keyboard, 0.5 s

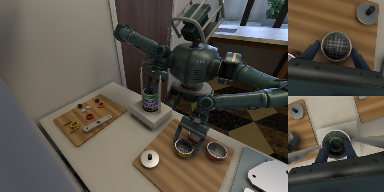R 18 405 594, -30 91 -30, -69 0 72, 41. L 158 538 356, -39 81 -43, -73 0 68, 87. Base. Camera 573, -3 59 81, 100 4 0

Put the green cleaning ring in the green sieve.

R> f1 z15 L> x18
